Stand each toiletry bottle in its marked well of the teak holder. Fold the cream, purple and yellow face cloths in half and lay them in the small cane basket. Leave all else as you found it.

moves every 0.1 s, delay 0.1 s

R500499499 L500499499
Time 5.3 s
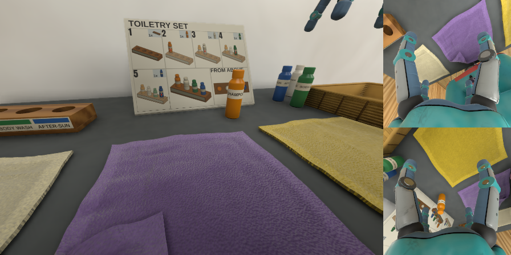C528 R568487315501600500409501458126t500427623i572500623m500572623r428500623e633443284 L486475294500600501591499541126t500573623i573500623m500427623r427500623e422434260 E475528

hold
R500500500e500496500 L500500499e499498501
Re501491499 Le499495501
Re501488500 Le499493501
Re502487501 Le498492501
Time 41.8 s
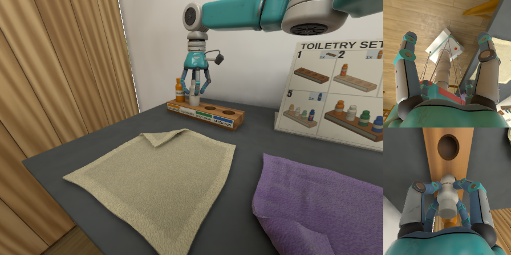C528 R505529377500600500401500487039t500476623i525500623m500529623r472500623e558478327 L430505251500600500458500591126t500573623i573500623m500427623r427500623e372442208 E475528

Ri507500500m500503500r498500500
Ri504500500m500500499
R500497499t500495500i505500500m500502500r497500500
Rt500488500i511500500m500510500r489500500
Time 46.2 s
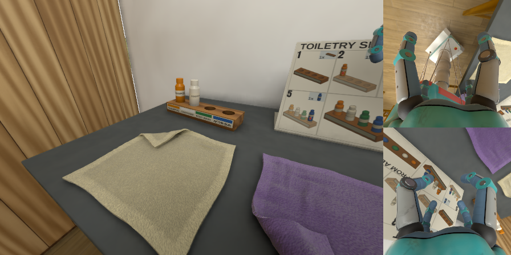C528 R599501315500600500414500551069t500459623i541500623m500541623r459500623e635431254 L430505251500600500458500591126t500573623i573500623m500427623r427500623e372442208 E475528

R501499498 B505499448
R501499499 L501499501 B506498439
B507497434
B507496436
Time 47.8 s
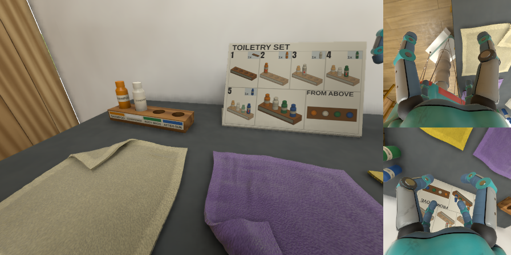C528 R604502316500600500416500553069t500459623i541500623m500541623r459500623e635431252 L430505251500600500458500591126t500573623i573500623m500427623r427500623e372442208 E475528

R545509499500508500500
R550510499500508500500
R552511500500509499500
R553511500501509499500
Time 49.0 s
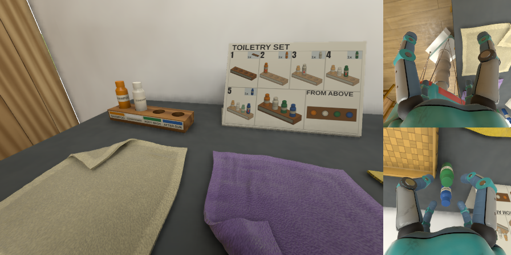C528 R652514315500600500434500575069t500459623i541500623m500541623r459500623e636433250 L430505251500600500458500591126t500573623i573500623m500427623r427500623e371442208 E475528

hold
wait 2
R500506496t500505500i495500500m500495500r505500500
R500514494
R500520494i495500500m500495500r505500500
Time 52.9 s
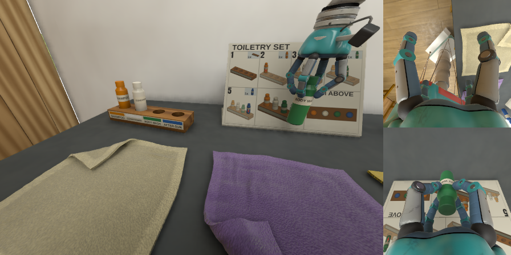C528 R567520335500600500444500583032t500478622i522500622m500523623r477500623e627457299 L430505251500600500458500591126t500573623i573500623m500427623r427500623e371442208 E475528

R450496512500502500500
R450496512500502500500
R450496512500502501500
R450496512500502501500
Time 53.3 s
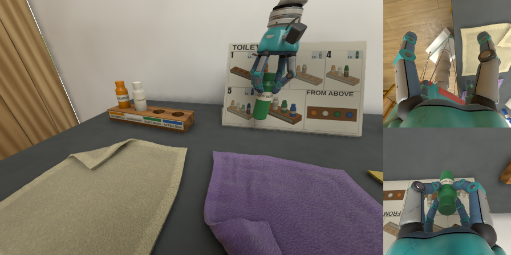C528 R545519340500600500447500585032t500478622i522500622m500523623r477500623e611466315 L430505251500600500458500591126t500573623i573500623m500427623r427500623e372442208 E475528

R450496512500503500500
R450496512
R450496512500502501500
R451496511500502501500
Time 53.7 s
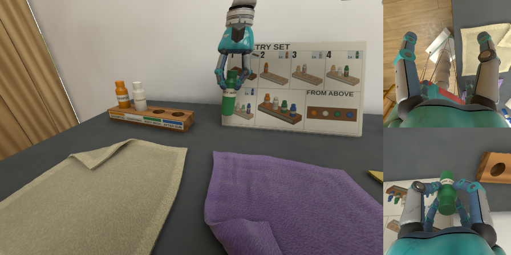C528 R523517346500600500450500586032t500477622i522500622m500523623r477500623e590469325 L430505251500600500458500591126t500573623i573500623m500427623r427500623e372442208 E475528

R451496511500502500500
R450496512500502500500
R450496512500502501500
R451496512500502501500
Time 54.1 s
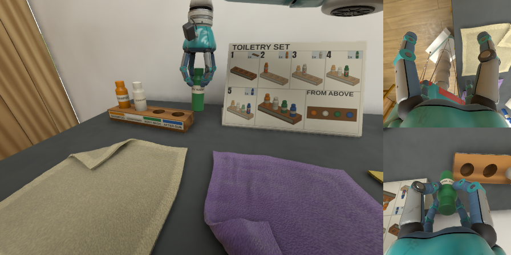C528 R501516352500600500453500588032t500477622i522500622m500523623r477500623e567470328 L430505251500600500458500591126t500573623i573500623m500427623r427500623e372442208 E475528

R452496511500502500500
R453497511500502500500
R461499509500502501500
R474502506
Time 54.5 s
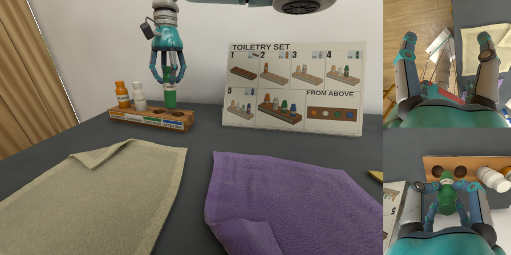C528 R480515357500600499455501589032t500477622i522500622m500523623r477500623e543469324 L430505251500600500458500591126t500573623i573500623m500427623r427500623e372442208 E475528

R486503504501501500500
hold
R499499500
hold
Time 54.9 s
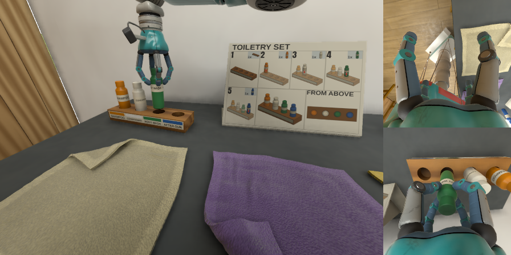C528 R474517358500600500456500590032t500477622i522500622m500523623r477500623e537469322 L430505251500600500458500591126t500573623i573500623m500427623r427500623e372442208 E475528

hold
R500498499
hold
R500500499
R500505498
R500510497
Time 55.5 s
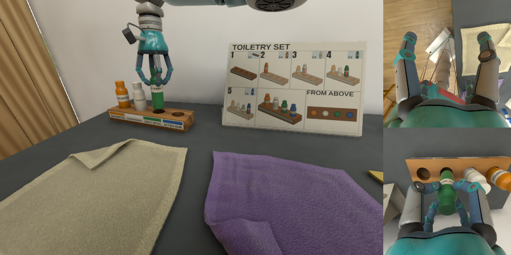C528 R474518358500600500456500590032t500477622i522500622m500523623r477500623e537470322 L430505251500600500458500591126t500573623i573500623m500427623r427500623e372442208 E475528

R501510498
R501511499e501502501
R500513499e501505500
R501514499e499508501
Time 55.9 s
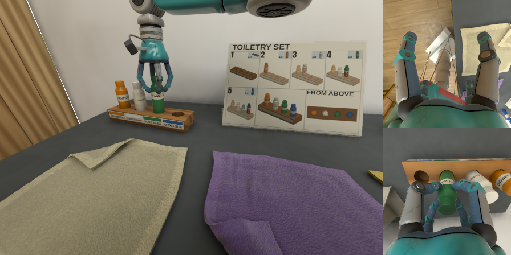C528 R474524358500600500456500590032t500478622i522500622m500523623r477500623e538472322 L430505251500600500458500591126t500573623i573500623m500427623r427500623e372442208 E475528

R501513499
R501508500
R500503500
hold
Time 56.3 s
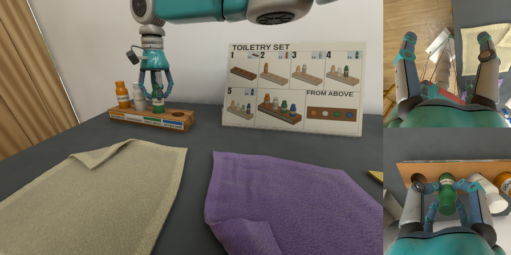C528 R474528358500600500456500590032t500478622i522500622m500523623r477500623e538474322 L430505251500600500458500591126t500573623i573500623m500427623r427500623e371442209 E475528

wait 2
Rt500506498i491500497m499491497r509500497
R501502500t500501500i499500500m500499500r501500500
Rt500499500i501500500m500501500r499500500
Rt500497500i502500500m500502500r498500500
Rt500496500i503500500m500503500r497500500
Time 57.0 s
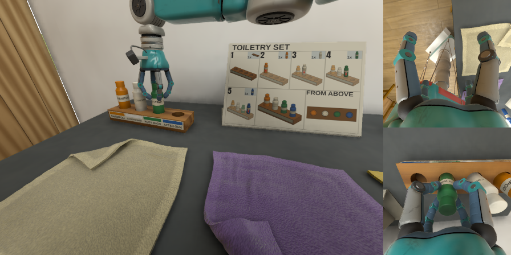C528 R474528358500600500456500590036t500476623i524500623m500525623r475500623e538474322 L430505251500600500458500591126t500573623i573500623m500427623r427500623e371442209 E475528

Ri503500500m500503500r497500500
hold
hold
hold
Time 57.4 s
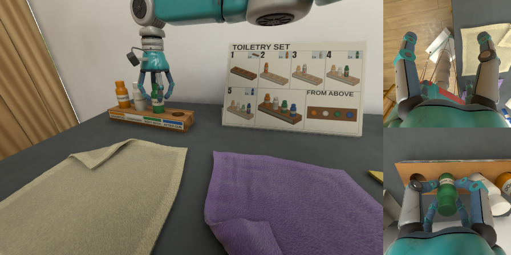C528 R474528358500600500456500590042t500472623i527500623m500528623r473500623e538475322 L430505251500600500458500591126t500573623i573500623m500427623r427500623e372442208 E475528

R501497498
hold
hold
hold
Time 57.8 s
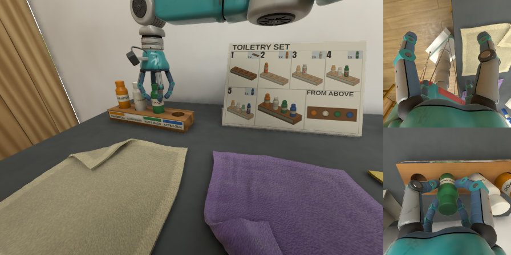C528 R474528357500600500456500590042t500472623i528500623m500528623r472500623e538475322 L430505251500600500458500591126t500573623i573500623m500427623r427500623e372442208 E475528

R501488499t500492500i508500500m500508500r492500500
R503475497t500488500i512500500m500512500r487500500
R507463493t500489500
R513459489i507500500m500507500
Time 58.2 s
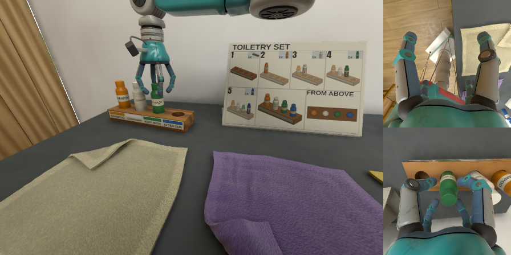C528 R476519356500600500456500590061t500462623i537500623m500537623r463500623e541470323 L430505251500600500458500591126t500573623i573500623m500427623r427500623e372442208 E475528

R527467484t500497500i504500500
R540481478m500502500
R548491478e558497509
R549494480500500500500
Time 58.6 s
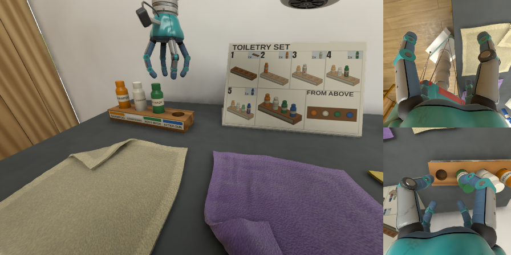C528 R491510348500600500456500590067t500460623i540500623m500540623r460500623e561467327 L430505251500600500458500591126t500573623i573500623m500427623r427500623e371442208 E475528

R550495481
R551495483
R551494485
R551495486500500499500
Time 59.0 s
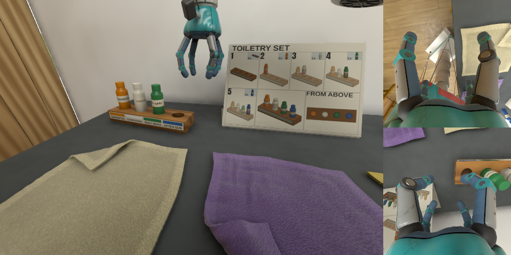C528 R510509342499600500456499590067t500460623i540500623m500540623r460500623e579467327 L430506251500600500458500591126t500573623i573500623m500427623r427500623e371442208 E475528

R551495487
R551495488
R551495489
R552494490
